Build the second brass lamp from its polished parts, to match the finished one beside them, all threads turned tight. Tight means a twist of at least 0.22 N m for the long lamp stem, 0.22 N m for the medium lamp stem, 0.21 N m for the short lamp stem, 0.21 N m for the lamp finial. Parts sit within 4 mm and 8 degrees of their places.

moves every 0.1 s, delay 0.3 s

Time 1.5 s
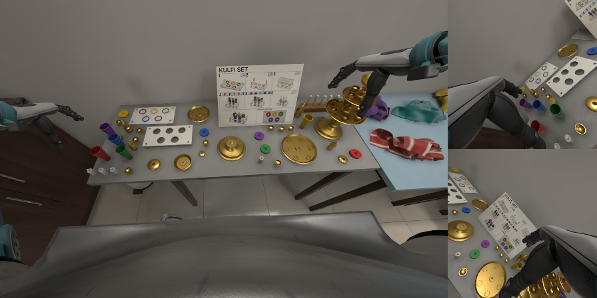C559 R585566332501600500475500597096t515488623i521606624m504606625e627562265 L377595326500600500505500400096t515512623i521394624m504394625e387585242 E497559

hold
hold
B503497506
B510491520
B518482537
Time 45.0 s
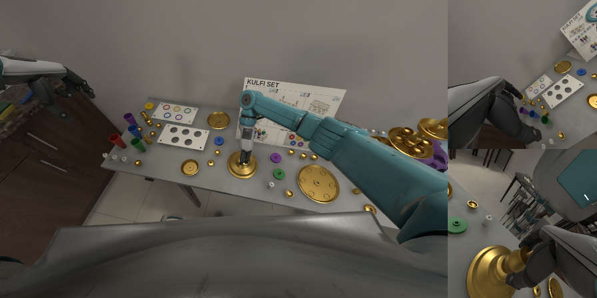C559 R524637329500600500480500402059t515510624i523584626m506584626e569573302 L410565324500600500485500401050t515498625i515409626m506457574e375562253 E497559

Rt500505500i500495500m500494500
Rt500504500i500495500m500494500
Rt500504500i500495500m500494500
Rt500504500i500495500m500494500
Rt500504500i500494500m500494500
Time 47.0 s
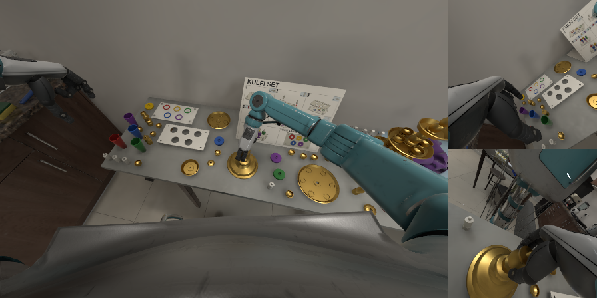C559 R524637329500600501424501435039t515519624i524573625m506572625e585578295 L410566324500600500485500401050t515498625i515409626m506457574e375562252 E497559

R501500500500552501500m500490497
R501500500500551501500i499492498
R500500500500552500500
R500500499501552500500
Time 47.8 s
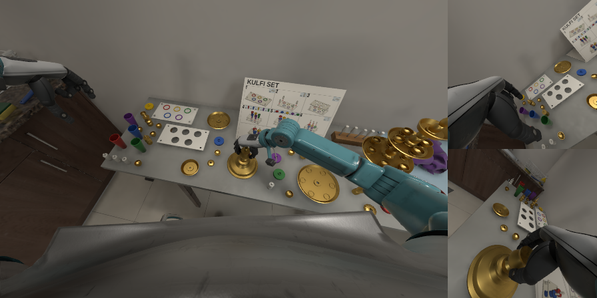C559 R524637329500600499433501575038t514520624i524573625m506573626e601590271 L410566324500600500485500401050t515498625i515409626m506457574e375562252 E497559

R500500500501554499500t503516497
R500500500501554499500
R500500499500550499500
R499500499500544499500
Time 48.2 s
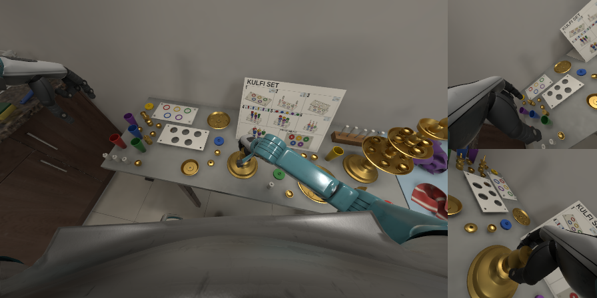C559 R524637329499600499497501600038t515519624i524573625m507572626e582603262 L410566324500600500485500401050t515498625i515409626m506457574e375562252 E497559

R499499499500531499500
R499499499500515499500e485499505
hold
hold
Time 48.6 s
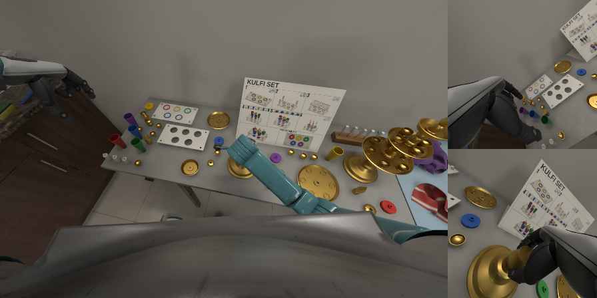C559 R525637329499600500561501579038t516519624i524572625m506572625e562606261 L410566324500600500485500401050t515498625i515409626m506457574e375562252 E497559

hold
hold
Rt501512498i499494499m500493498
Rt500504500i500498500m500498500
Rt500499500i500501500m500501500
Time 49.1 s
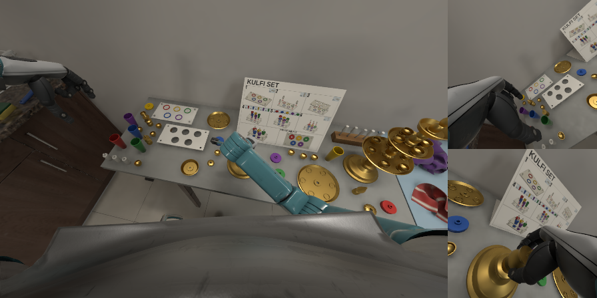C559 R525637329500600500567500575040t516519625i524573626m506573626e561606262 L410565324500600500485500401050t515498625i515409626m506457574e375562252 E497559

Rt500499500i500501500m500501500
Rt500498500i500501500m500501500
Rt500498500i500502500m500502500
R500500500t500495500i500505500m500506500
Rt500493500i499509500m500511499
Rt499494500m500508499
Ri500504500m500503500
hold
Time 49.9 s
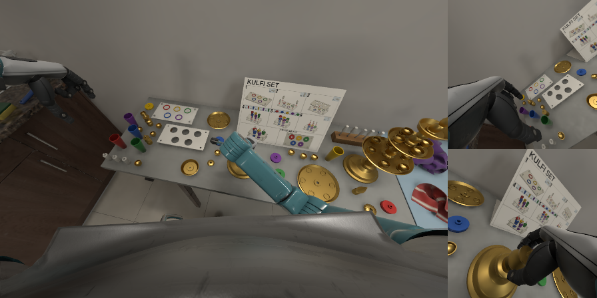C559 R524637329500600500567500575052t516513625i524580626m506581626e561606262 L410566324500600500485500401050t515498625i515409626m506457574e375562252 E497559

Rm500499500
R500500500500499500500
R500500500500494500500
R500500500500487500500
R501500500500476500500
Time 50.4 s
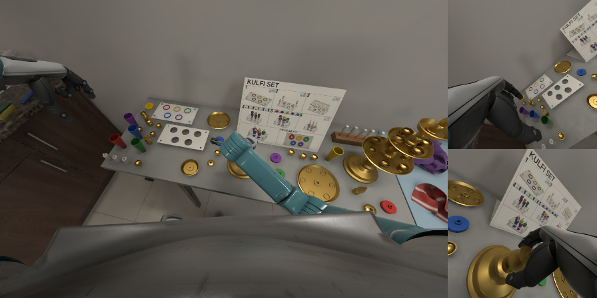C559 R524637329500600500565500576059t515510625i524584626m506584625e561606262 L410566324500600500485500401050t515498625i515409626m506457574e375562252 E497559

R500500500500465500500
R500500500500454500500
R500501500500446500500e559484507
R500500500500443500500
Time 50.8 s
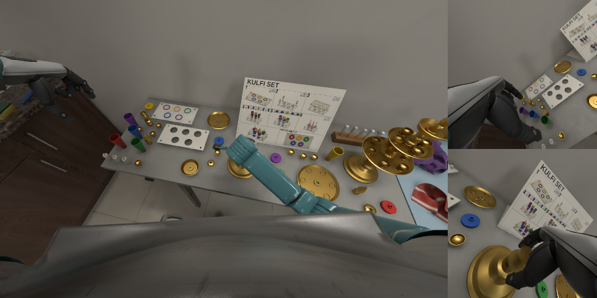C559 R525637329500600500537500593059t515510625i524584626m506583625e571605261 L410566324500600500485500401050t515498625i515409626m506457574e375562253 E497559

R500500500499443501500
R500499500499443501500
R501499500499443501500
R501499501499445501500
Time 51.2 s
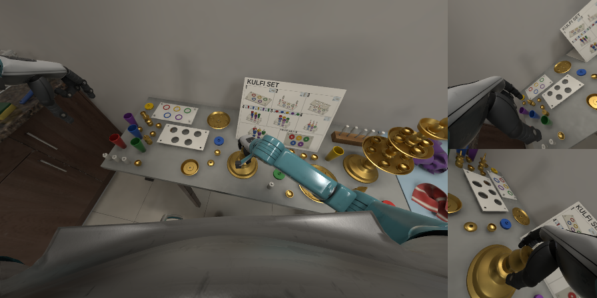C559 R524637329501600500457501590059t515510625i524584626m506584625e594596266 L410565324500600500485500401050t515498625i515409626m506457574e375562253 E497559

R501499502499447501500
R501499502499448501500
R500499501499448501500
R499499501499446501500
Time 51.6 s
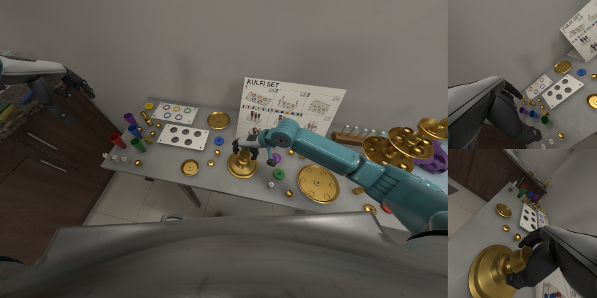C559 R525637329502600500405502531059t515510625i524584626m506584625e603582279 L410565324500600500485500401050t515498625i515409626m506457574e375562253 E497559

R499499501499444501500
R499499500500443500500
R499499499500443500500e451484531
R499499500499447499500
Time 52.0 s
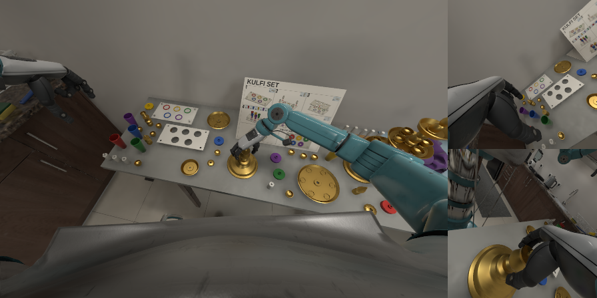C559 R525637329500600501412500453059t515510625i524584626m506584625e591578292 L410565324500600500485500401050t515498625i515409626m506457574e375562253 E497559

R500499501500455499500
R500500500500470499500
R500500500500487499500
R500499500
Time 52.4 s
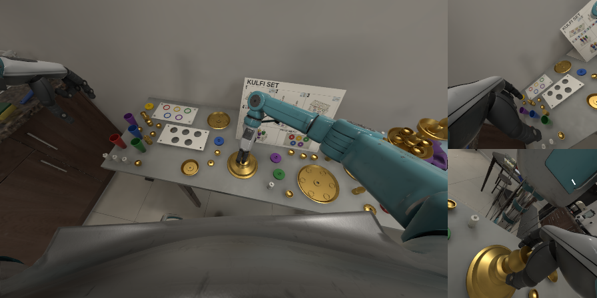C559 R525637329499600500474500403059t515510625i524584626m506584625e573572302 L410566324500600500485500401050t515498625i515409626m506457574e375562252 E497559

Re500497502
hold
hold
Rm500499500
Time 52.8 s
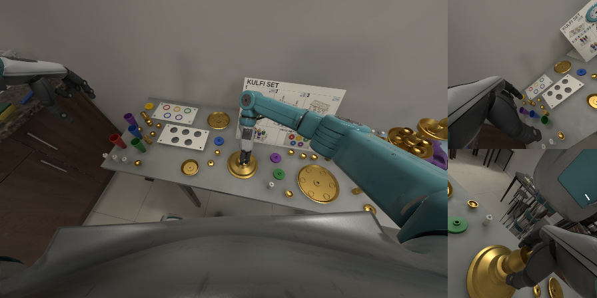C559 R524637329499600500480500402059t515510625i524584626m506584625e570571303 L410566324500600500485500401050t515498625i515409626m506457574e375562252 E497559

Rt500504500i500496500m500495500
hold
Rt500504500i500495500m500495500
Rt500504500i500495500m500495500
Rt500504500i500495500m500495500
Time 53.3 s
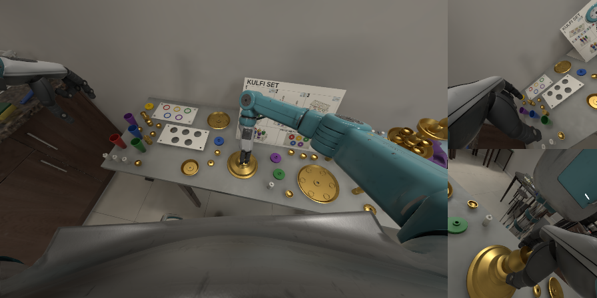C559 R524637329500600500480500402053t515512625i524581626m506580625e570571304 L410566324500600500485500401050t515498625i515409626m506457574e375562252 E497559

Rt500504500i500494500m500495500
Rt500504500i500494500m500495500
Rt500505500i500494500m500500499
Rt500503499i499498499m500498499
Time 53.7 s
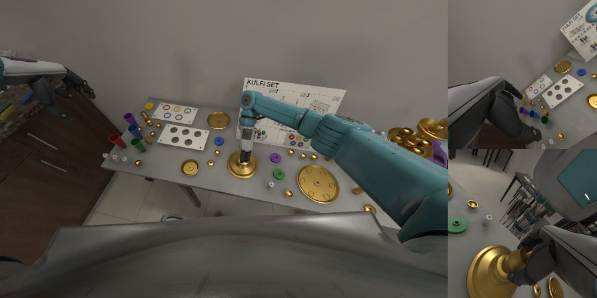C559 R524637329500600500480500402043t515517625i524574626m506574626e570571304 L410566324500600500485500401050t515498625i515409626m506457574e375562252 E497559

Rt500509498i499496498m500495498
Rt501515497i499493498m500492498
R500500500t501514498
Rt501514498i499492499m500492498
R500500500500502500500
R500500500500509500500
R500500500500519500500
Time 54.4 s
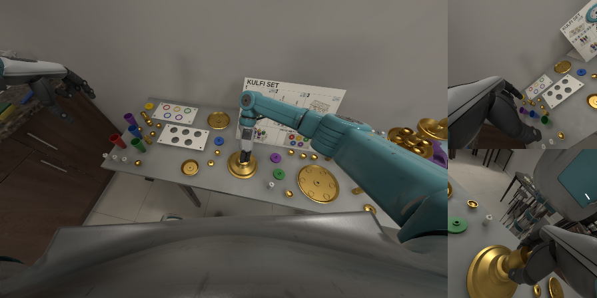C559 R524637329500600500479500402039t515519624i524573625m507573625e570571303 L410566324500600500485500401050t515498625i515409626m506457574e375562252 E497559

R500500500500531500500
R500500500500544500500
R500500500500551500500e546510479
R500500500500553501500
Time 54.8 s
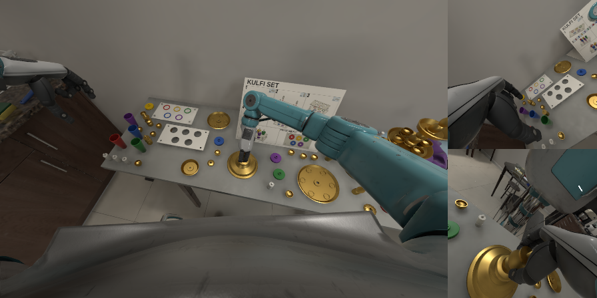C559 R524638329501600501447501416039t515519624i524572625m507573625e577573301 L410566324500600500485500401050t515498625i515409626m506457574e375562252 E497559

R501500500500553501500
R501500500500553501500
R501500500500552501500
R501500500500550501500
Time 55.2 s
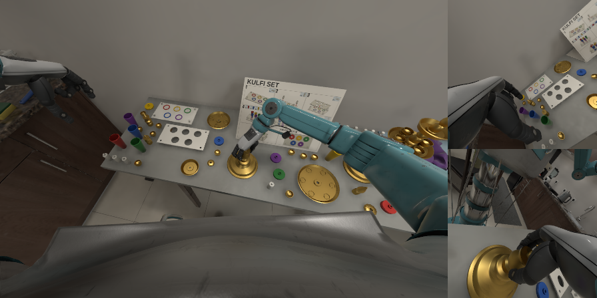C559 R524637329501600501405501469039t515519624i524572625m507573625e595577291 L410565324500600500485500401050t515498625i515409626m506457574e375562252 E497559

R500501500500549501500e511515473
R500501499500548500500
R500500499501549500500
R500500500501551500500t503514498m499491498
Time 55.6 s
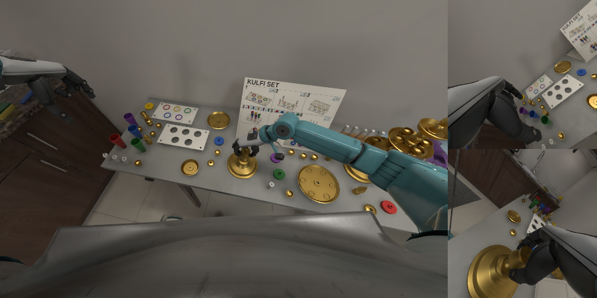C559 R524637329500600499413501550039t514519624i524573625m507574625e605581279 L410566324500600500485500401050t515498625i515409626m506457574e375562252 E497559

R500500500501553500500
R500500500500554500500
R500500500500554499500
R500500500500554499500
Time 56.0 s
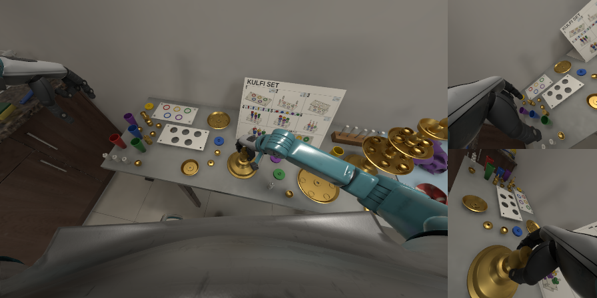C559 R524637329500600499462500592039t515519624i524573625m506573625e597593269 L410566324500600500485500401050t515498625i515409626m506457574e375562252 E497559

R500500499501552499500
R500500499500546499500e450509501
R500500499500536498500
R499500499500519498500
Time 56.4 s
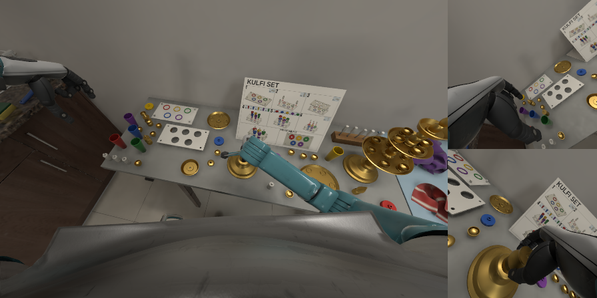C559 R525638329499600500546501589039t516519625i524572625m506573625e575604264 L410566324500600500485500401050t515498625i515409626m506457574e375562253 E497559

R499500499500506499500
hold
hold
Rt501510498i499495499m500495498
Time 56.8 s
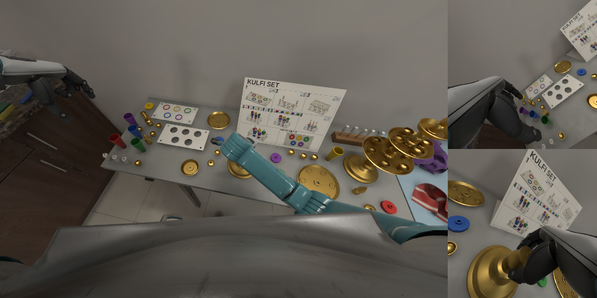C559 R525637329500600500567500575039t516519625i524572625m506573625e564604265 L410565324500600500485500401050t515498625i515409626m506457574e375562253 E497559

Rt500502500i500499500m500499500
Rt500499500i500501500m500501500
Rt500498500i500501500m500501500
Rt500498500i500502500m500501500
Rt500497500i500502500m500502500
Rt500494500i500507500m500507500
Rt500493500i500508500m500509500
Rt500495500
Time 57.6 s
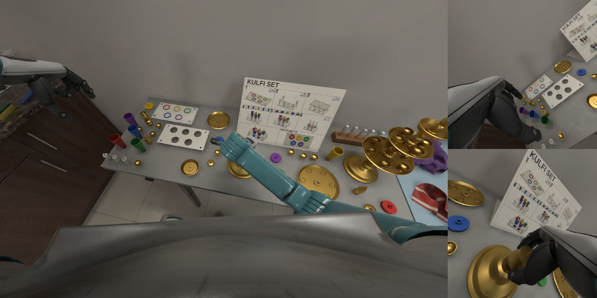C559 R524637329500600500566500575046t515515625i524576626m506577626e564604265 L410565324500600500485500401050t515498625i515409626m506457574e375562253 E497559

Rm500503500
hold
hold
R500500500500499500500
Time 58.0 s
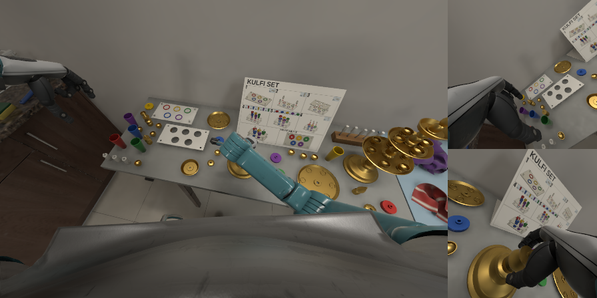C559 R524637329500600500566500575059t515510625i524583626m506584626e564604265 L410565324500600500485500401050t515498625i515409626m506457574e375562253 E497559

R500500500500494500500
R500500500500485500500
R501500500500473500500
R501500500500462500500e543493500
R500500500500452500500
R500500500500446500500
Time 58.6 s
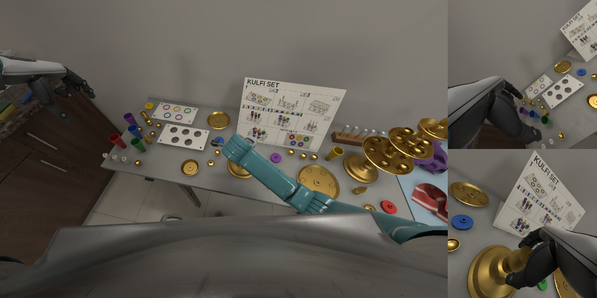C559 R524637329500600500554500584059t515509625i524583626m506584626e571604265 L410565324500600500485500401050t515498625i515409626m506457574e375562253 E497559

R500500500499443501500
R500499500499442501500e550465519
R500499500499443501500
R501499501499444501500
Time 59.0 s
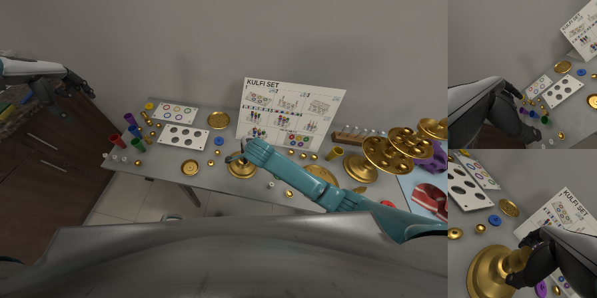C559 R524638329502600500484500599060t515509625i524584626m506584626e593597267 L410566324500600500485500401050t515498625i515409626m506457574e375562252 E497559

R501499501500448502500
R500499502500451502500
R500499502499452501500
R499499501499451500500
